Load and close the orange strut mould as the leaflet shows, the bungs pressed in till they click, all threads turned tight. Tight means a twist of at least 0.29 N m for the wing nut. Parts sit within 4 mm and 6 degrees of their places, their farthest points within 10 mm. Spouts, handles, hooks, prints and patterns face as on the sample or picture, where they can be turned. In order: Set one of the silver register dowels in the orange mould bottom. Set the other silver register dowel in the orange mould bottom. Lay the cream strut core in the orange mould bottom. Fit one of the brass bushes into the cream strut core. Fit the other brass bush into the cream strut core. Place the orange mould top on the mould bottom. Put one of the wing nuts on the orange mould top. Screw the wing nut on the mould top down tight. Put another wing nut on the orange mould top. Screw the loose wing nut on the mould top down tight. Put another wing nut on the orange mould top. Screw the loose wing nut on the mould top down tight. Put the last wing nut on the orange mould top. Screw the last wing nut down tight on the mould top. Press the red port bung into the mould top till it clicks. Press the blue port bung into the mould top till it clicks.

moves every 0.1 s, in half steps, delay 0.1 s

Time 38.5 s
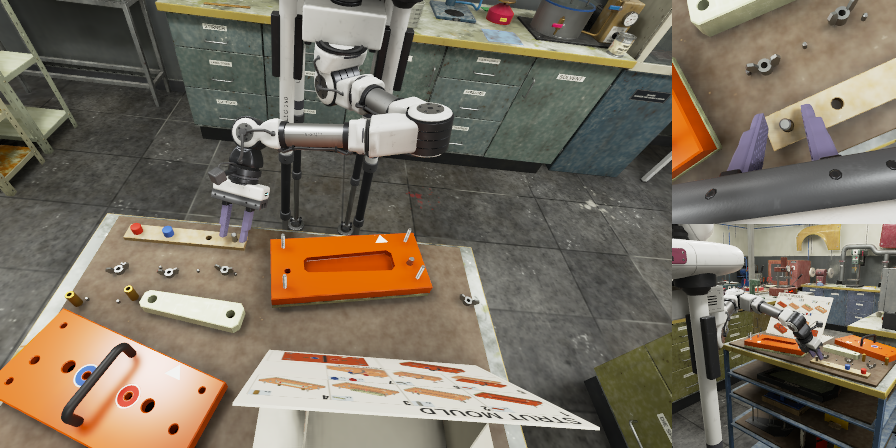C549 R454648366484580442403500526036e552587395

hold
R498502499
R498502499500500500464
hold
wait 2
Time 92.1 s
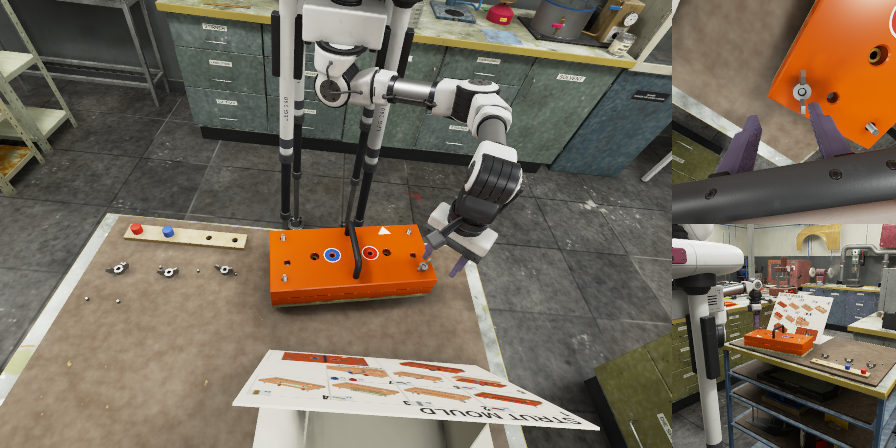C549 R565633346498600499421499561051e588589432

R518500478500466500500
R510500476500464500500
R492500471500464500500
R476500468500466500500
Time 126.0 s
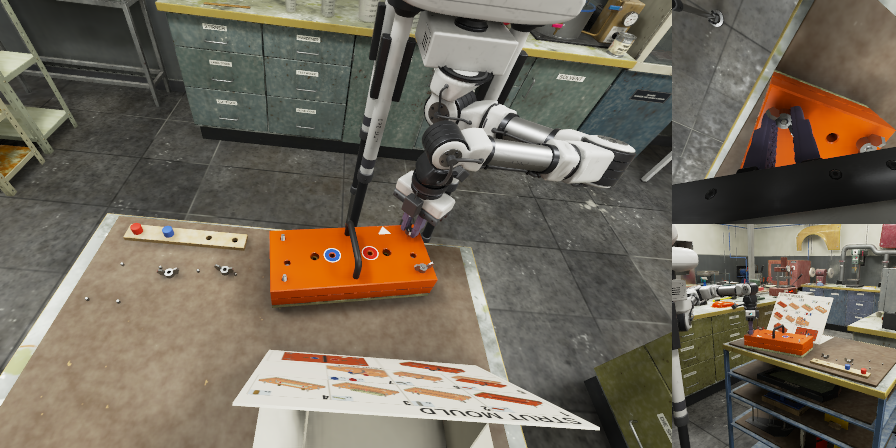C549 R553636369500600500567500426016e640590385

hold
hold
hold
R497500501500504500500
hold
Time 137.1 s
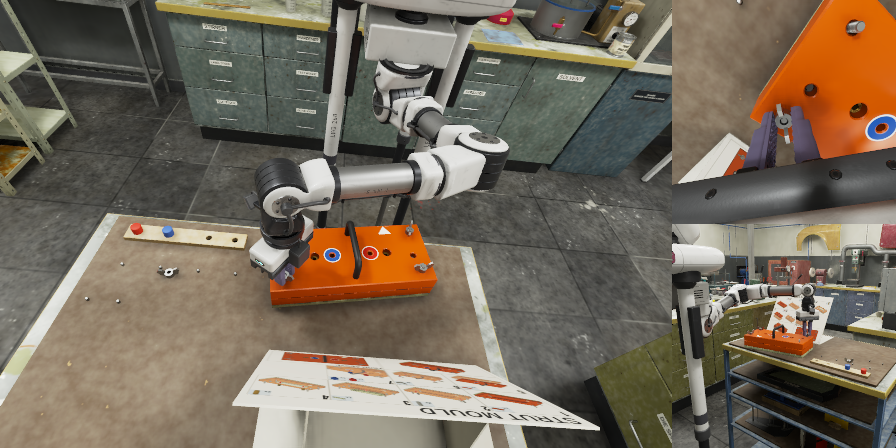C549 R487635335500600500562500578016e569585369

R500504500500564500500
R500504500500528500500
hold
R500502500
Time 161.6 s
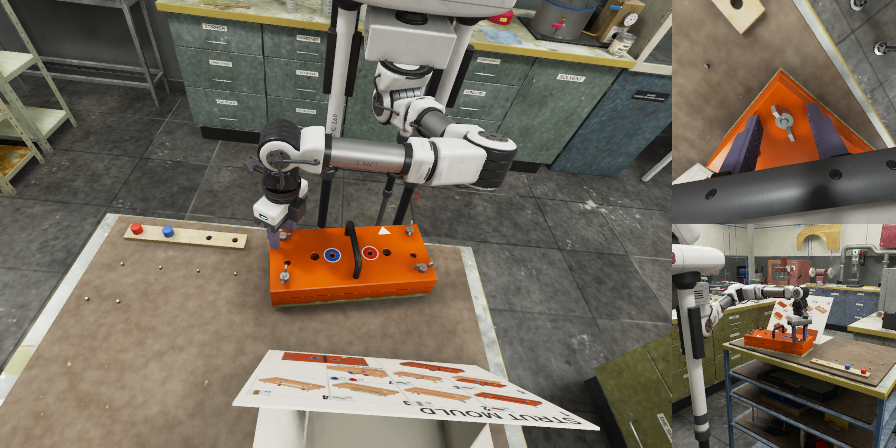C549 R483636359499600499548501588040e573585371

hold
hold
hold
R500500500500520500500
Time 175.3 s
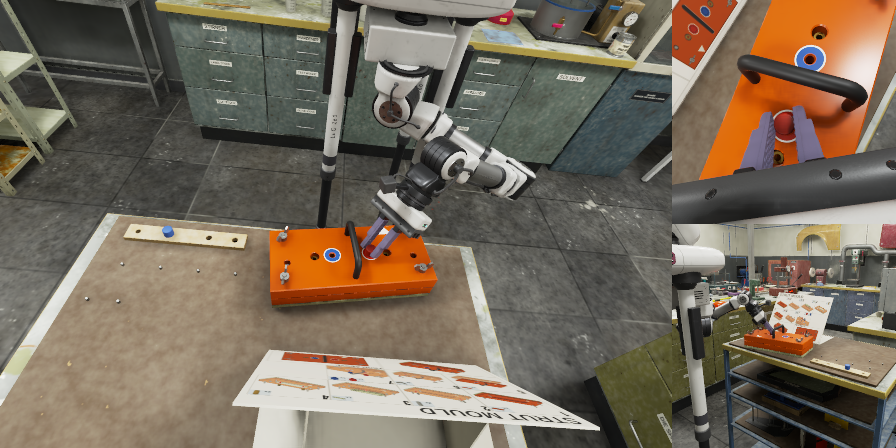C549 R528634352451578461438501579026e625631415

hold
R498492499
R498476499
R496454500
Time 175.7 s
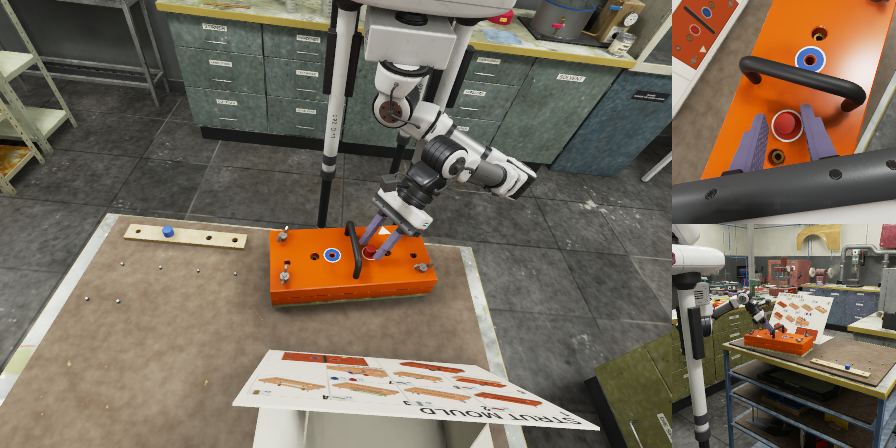C549 R528632352451578461438501579035e625630415

R490436502
R470432505500500500509
R445442506
R419462511502504501500
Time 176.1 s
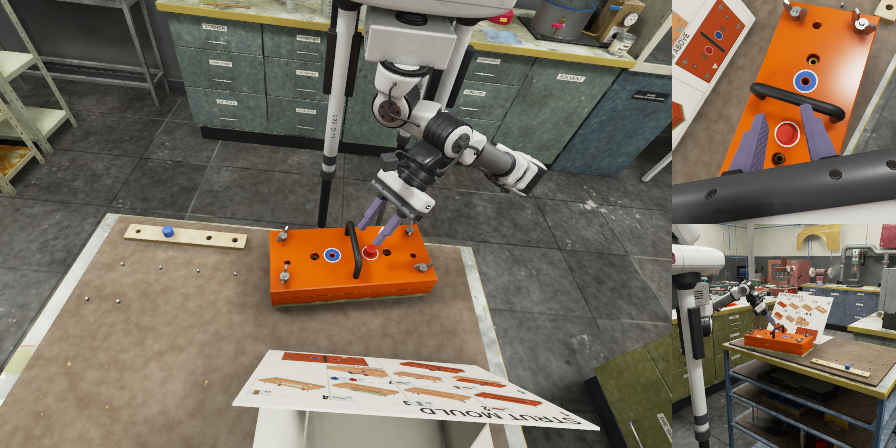C549 R525621353451578461438501578035e625621409

R397482514502508501500
R386496517500512500500e435468419
R382500517499514502500e426472421
R382500517499514502500e419470424
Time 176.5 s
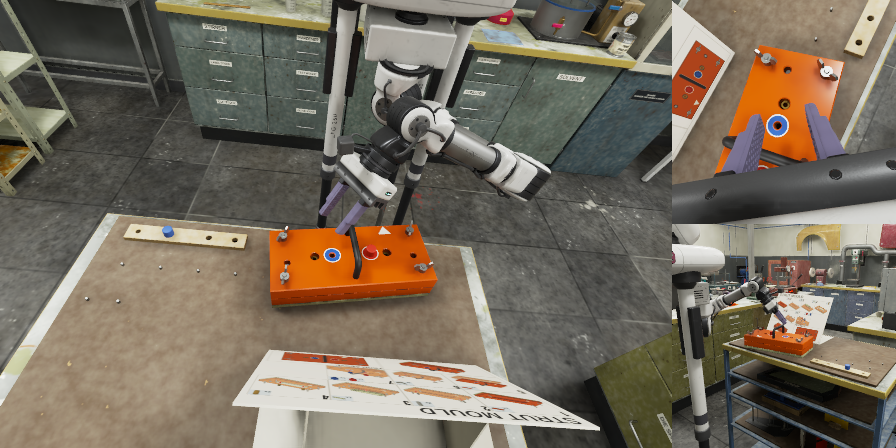C549 R504617356449579464443500582044e615612394

R382502517500512500500e414470426
R380502516500512500500
R380500516499512502500
R382498517499512502500
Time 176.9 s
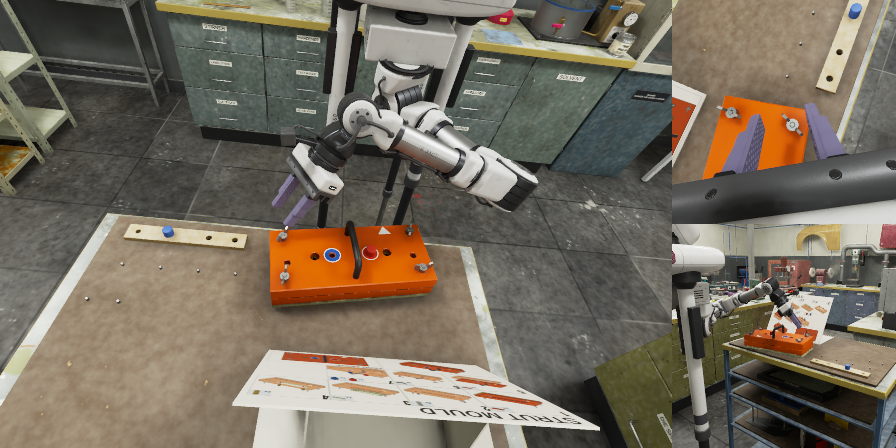C549 R480617359446579469450500587044e597606379

R382498517499514502500
R382500517500514500500
R382500517500512500500
R382500517499512502500
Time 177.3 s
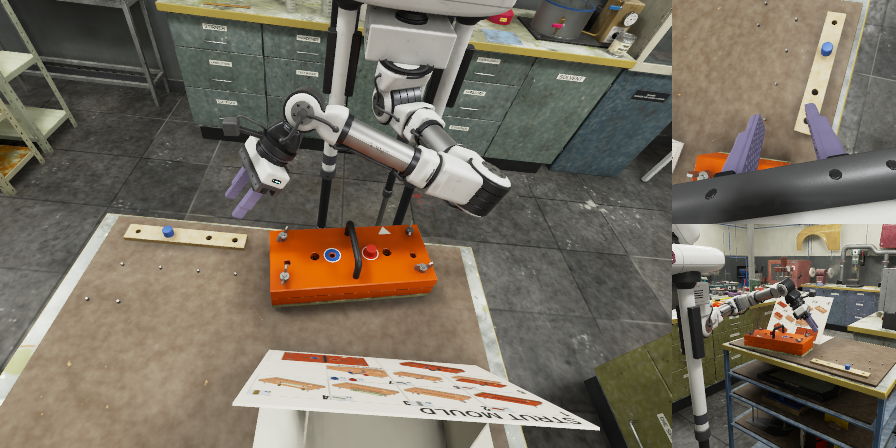C549 R457617362444579475458500591044e577600369

R382500517499512502500
R386500517499512502500
R391502517500512500500
R404516513500512500500
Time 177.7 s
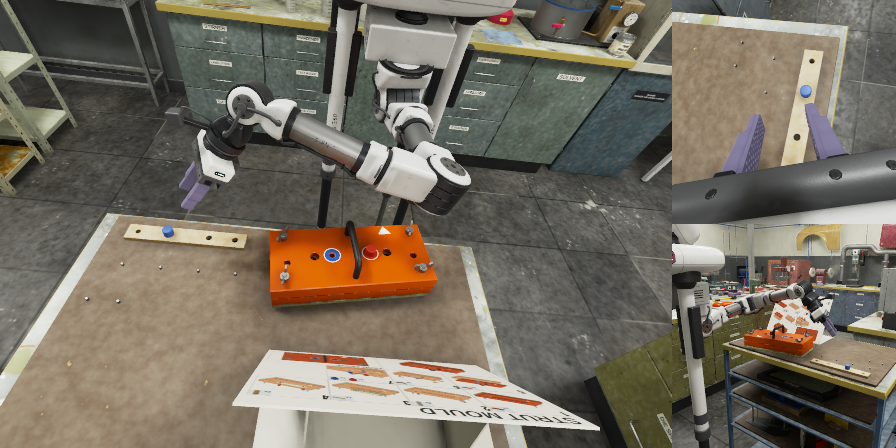C549 R433617366441578479466499594044e555597365

R421538510499510502500e431524499
R443568507499508502500
R462594505500506500500
R479606503500504500500
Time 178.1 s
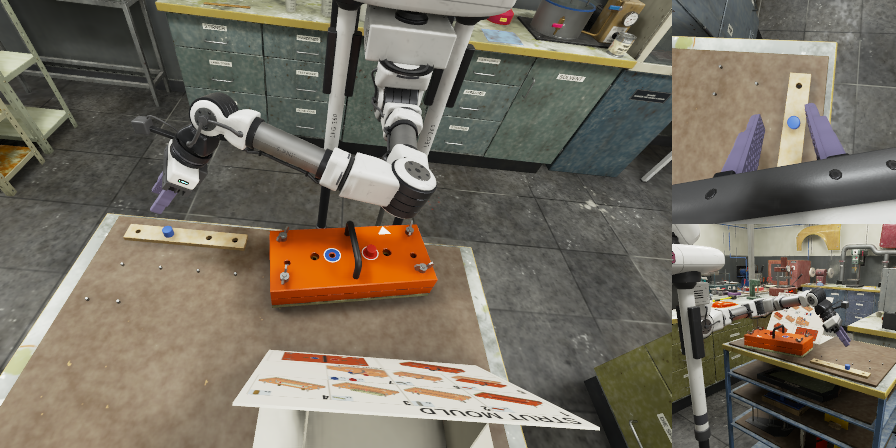C549 R418626368440578483473500596044e540600365

R490604502
R498586499
R500562500
R500536500
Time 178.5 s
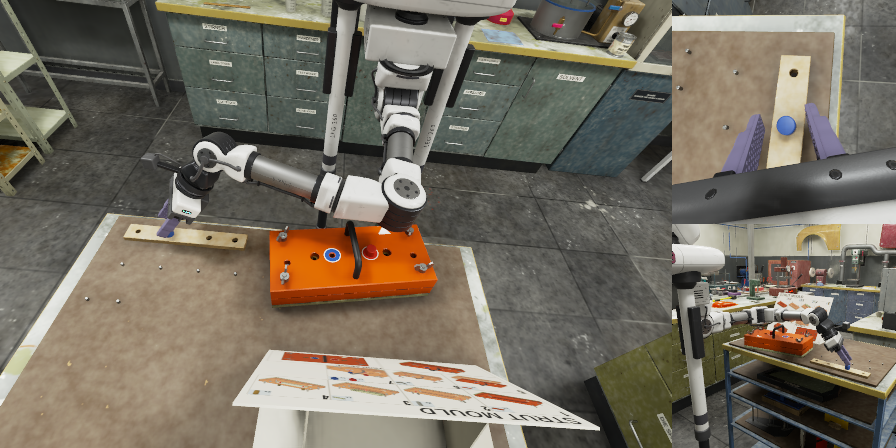C549 R416645368440578484474499596044e539610365

hold
hold
hold
R500500500500500500460
R500500500500500500460
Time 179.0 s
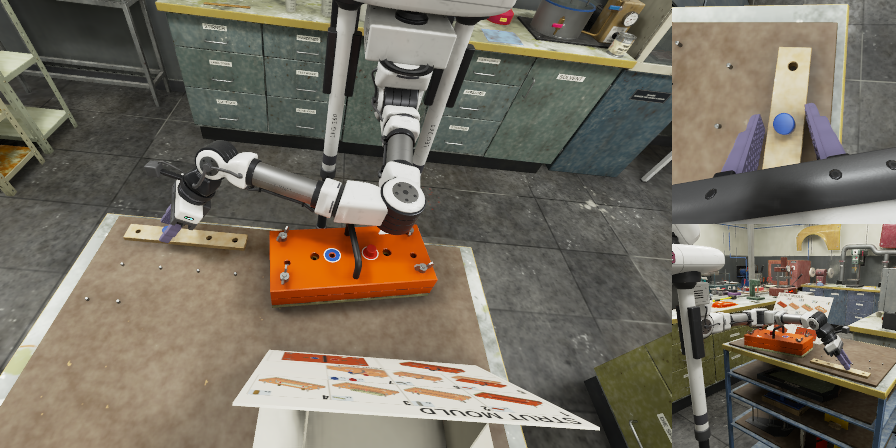C549 R416649368440578484474499596044e540613365

R500500500500500500460
R500500500500500500460
hold
hold
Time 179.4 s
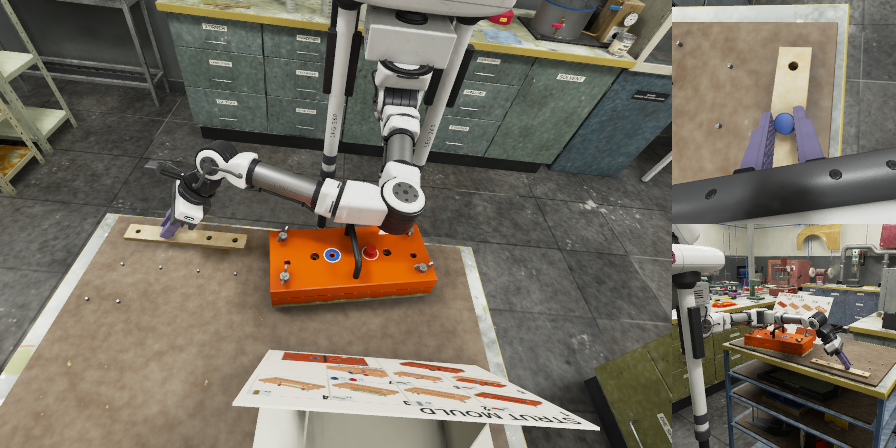C549 R416649368440578484474500596020e540613365

R500490500
R500476500
R507460495500492500500
R521450486500478500500
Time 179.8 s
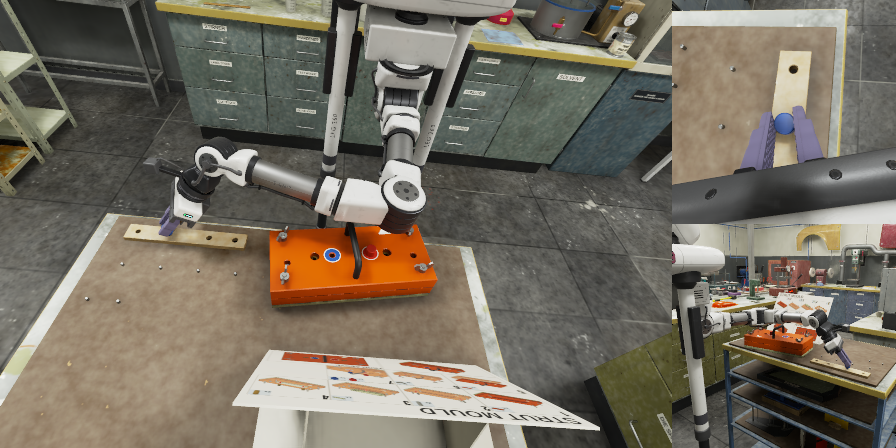C549 R416646368440578484473499596019e539612365

R543450472500464500500
R565454459500454500500
R581466449500448500500
R588474443498446499500
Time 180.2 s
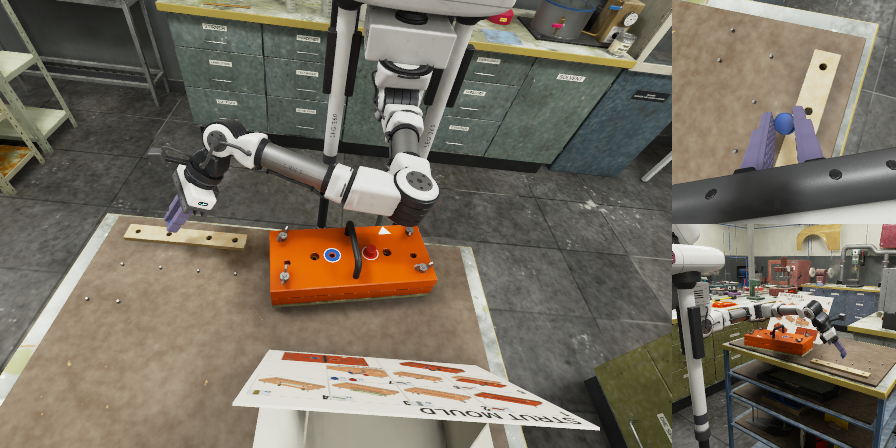C549 R426636362446578469450499586019e544605364

R592480445498446499500
R595484449501446498500
R597486454501446498500
R598486460501446498500
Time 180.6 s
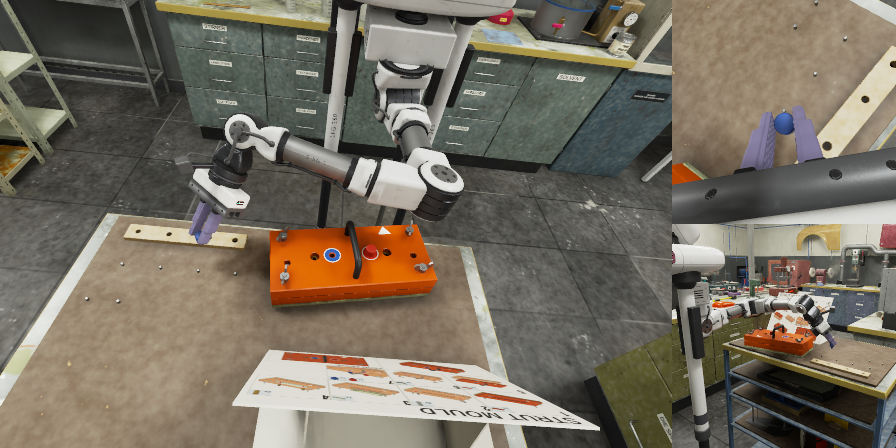C549 R444632351461578452422499562019e554601365

R602486466500446500500
R605486474500446500500
R606484484500446500500e538492508
R607484491501446498500e543468512
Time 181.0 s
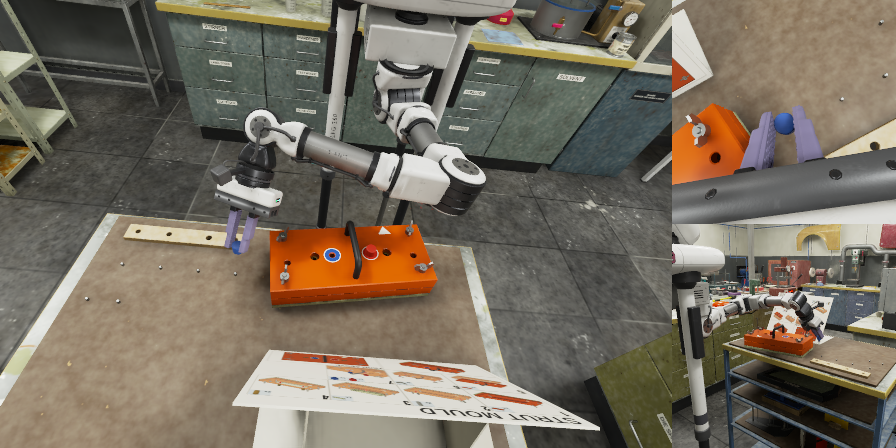C549 R465629345481578441404499529019e563597366

R607484500501448498500e547428523
R609484505499446497500e547406530
R608486511500446500500e547410537
R607492513502446501500e546436534
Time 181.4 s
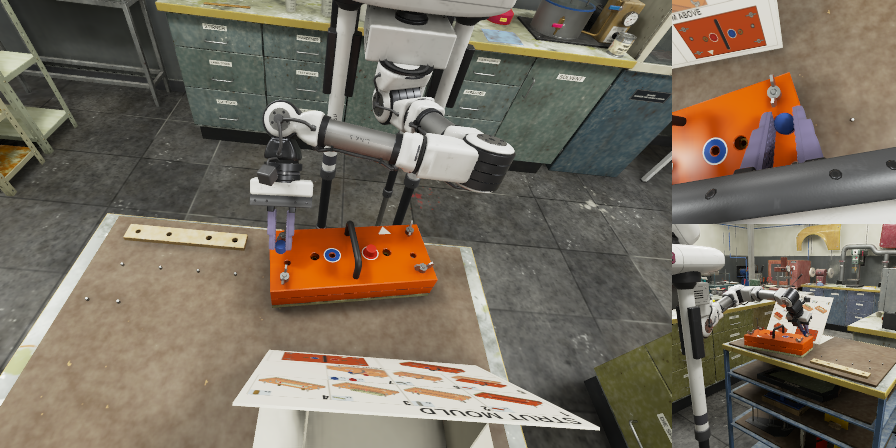C549 R487626345504578438400499492019e572586370

R602498515503448499500e541468525
R593506515501452498500e533484519
R572514512501462498500e524478519
R546520507500472500500e513474515
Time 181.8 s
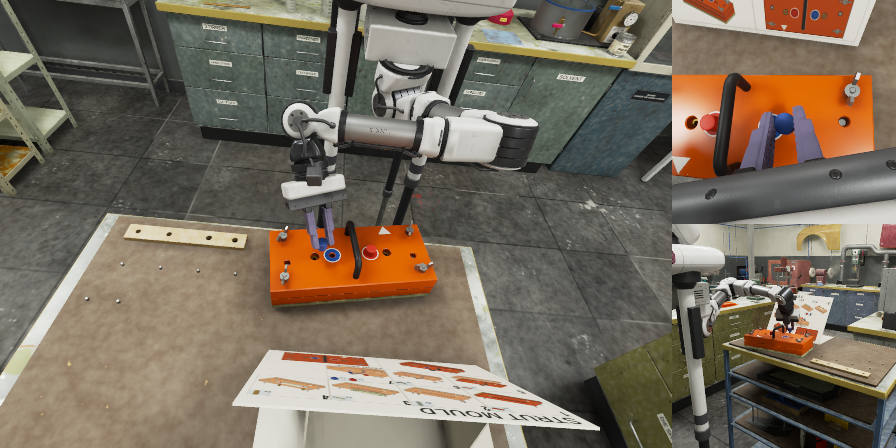C549 R506626348525579443409499459019e581577376

R521518504500482500500e499482506
R505512503
R500504500
hold
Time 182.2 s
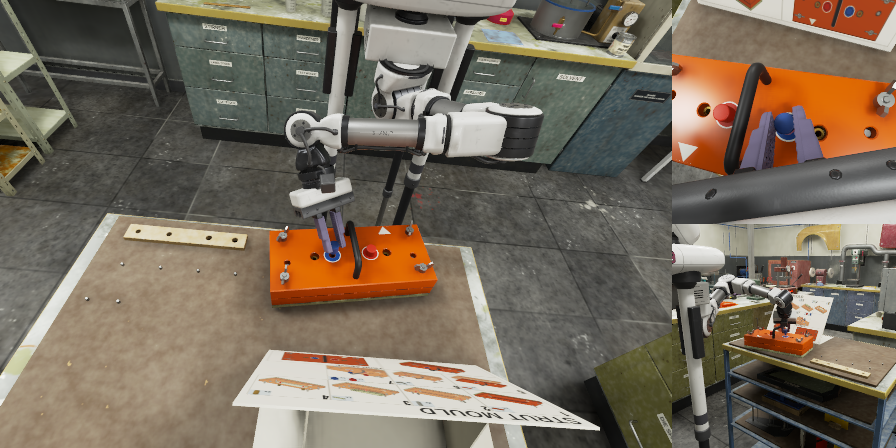C549 R511629349531579446414499450019e582574378

hold
R500512500
R500524500
R501530498
R501528498
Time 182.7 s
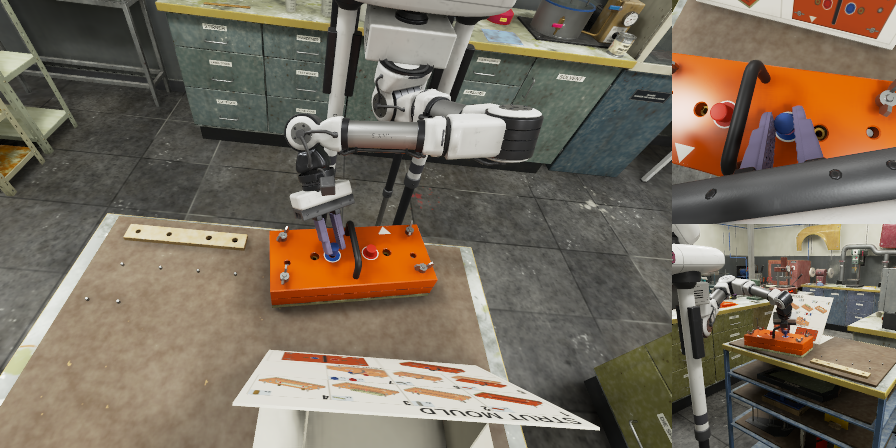C549 R511632349530579446413499450019e582575377

R502532496
R504538493
R504534493
hold
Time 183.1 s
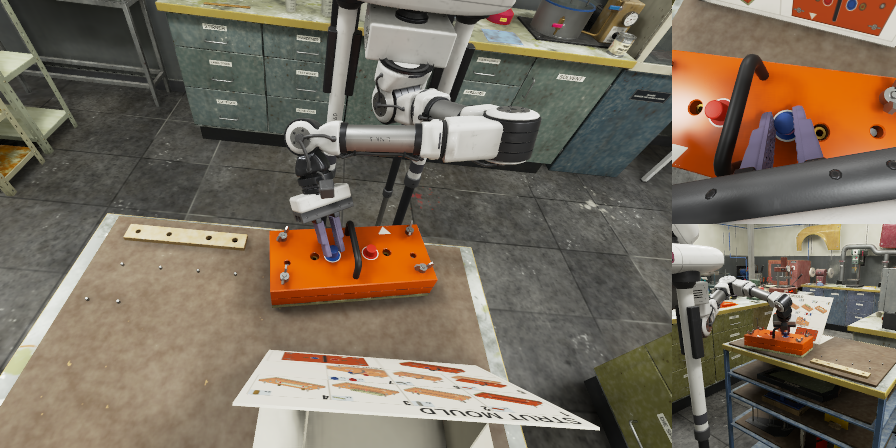C549 R511633349531578445413499450019e581575376

hold
R503518495
R502512496
R501504498
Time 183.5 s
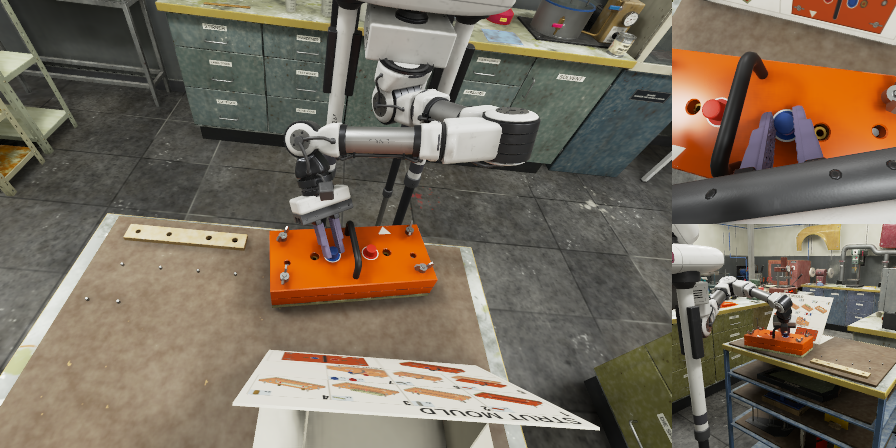C549 R511634349531578445413499450020e581576376

R500498500
hold
hold
R500498500500500500510
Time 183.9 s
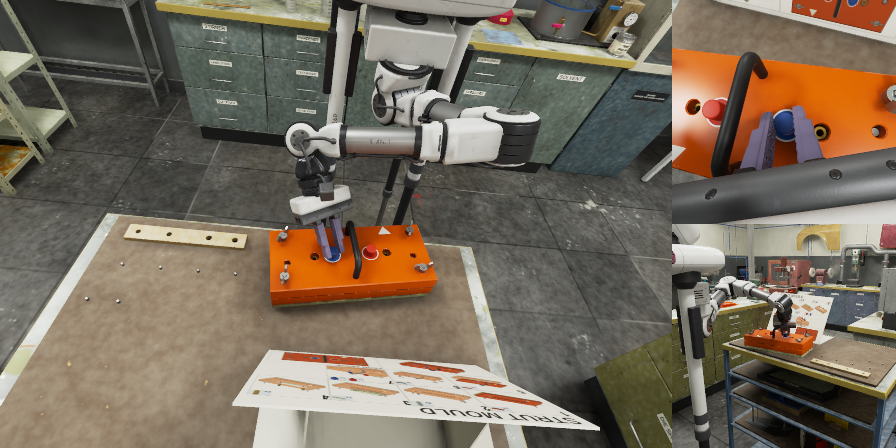C549 R511634349530579446413499450020e581576377

hold
hold
hold
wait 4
R500498500
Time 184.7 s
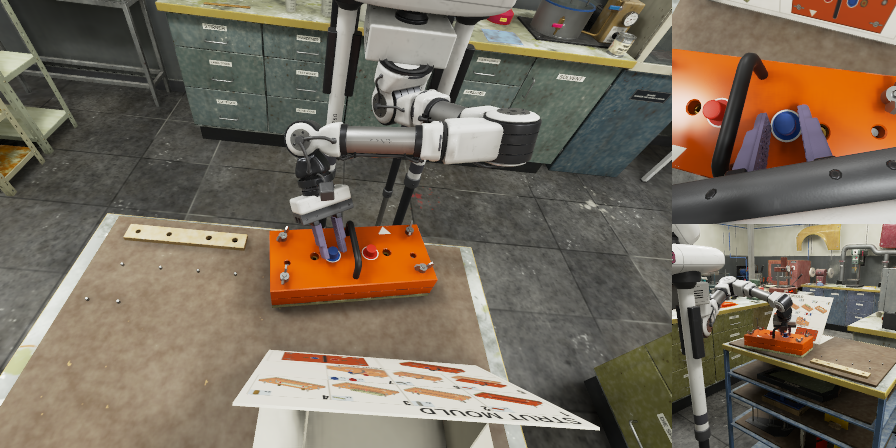C549 R511634349530579446413499450030e581576377

R500484500
R500468500
R500454500
R501446503500500500540
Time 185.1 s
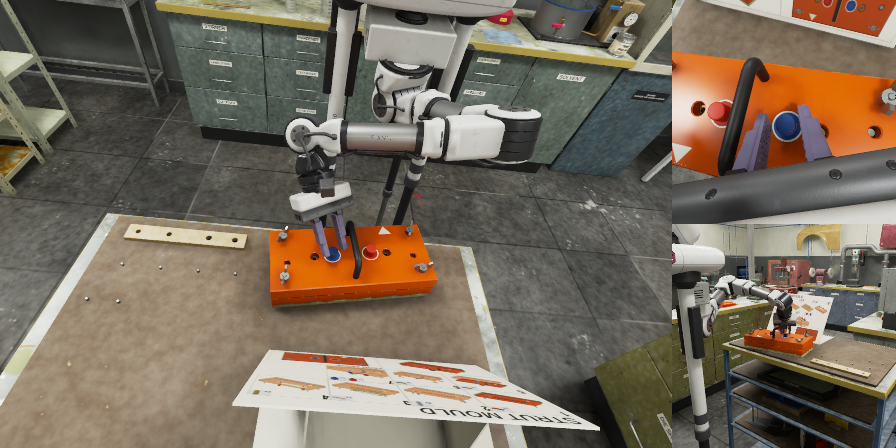C549 R511631349531578446413499450030e582574377

R505438512
R512430526
R518422545
R523418561
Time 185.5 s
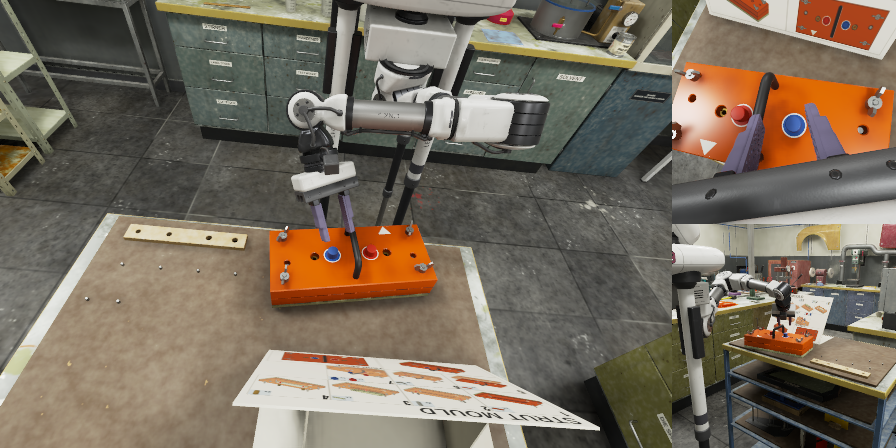C549 R512619351530578446413499450051e583569381

R526424564
R523434561e519476525
R517450546
R513466531
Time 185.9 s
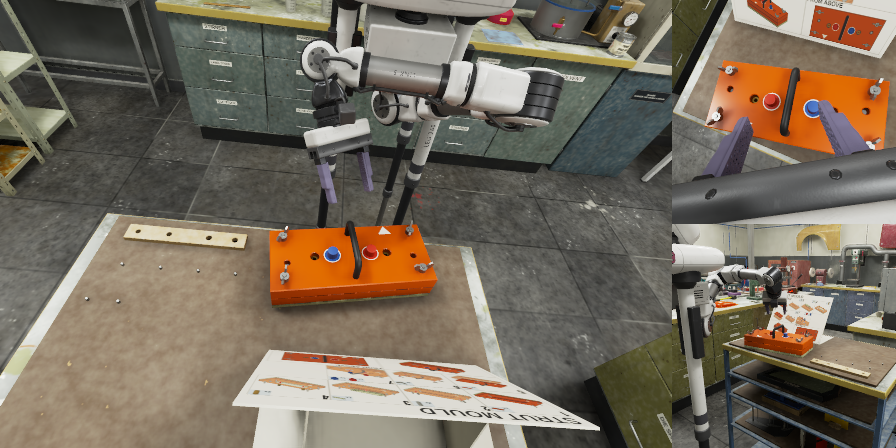C549 R516604363530578446413499450070e588562387

R508484515
hold
hold
hold
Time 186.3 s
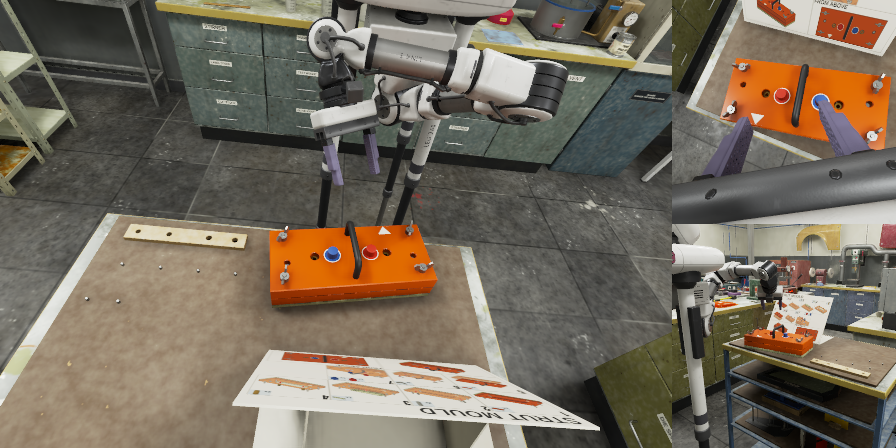C549 R518599368531578446413499450070e589560389

hold
hold
hold
hold
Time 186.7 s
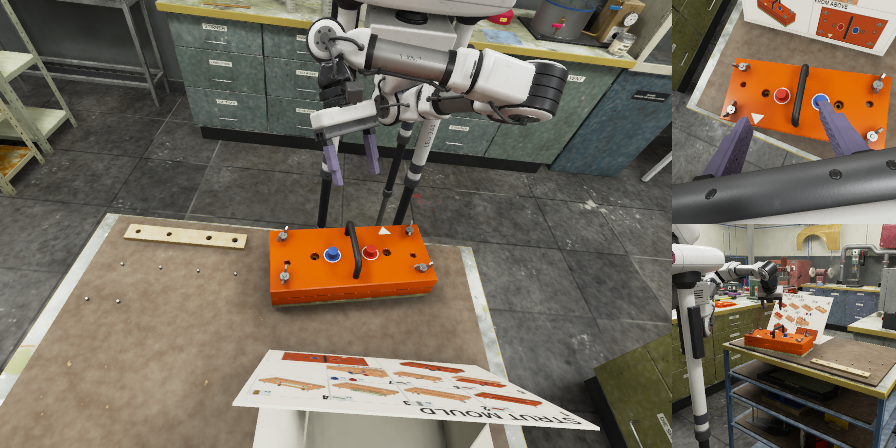C549 R518599368531578446413499450070e589560389

hold
hold
hold
hold
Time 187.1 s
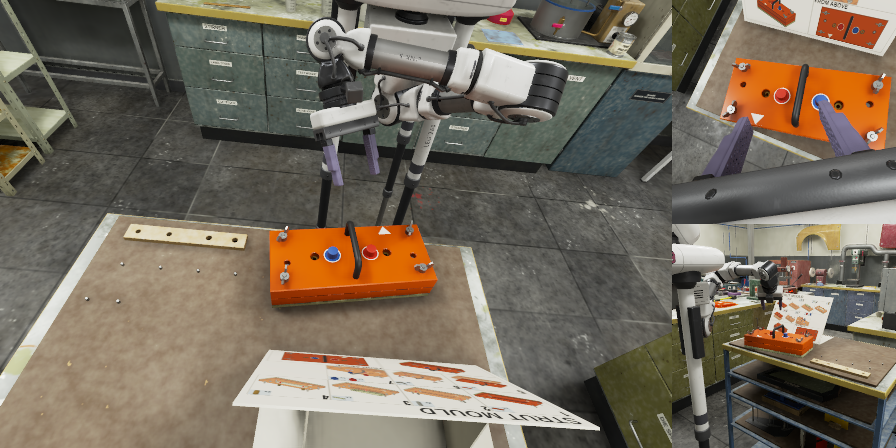C549 R518599368531578446413499450070e589560389

done
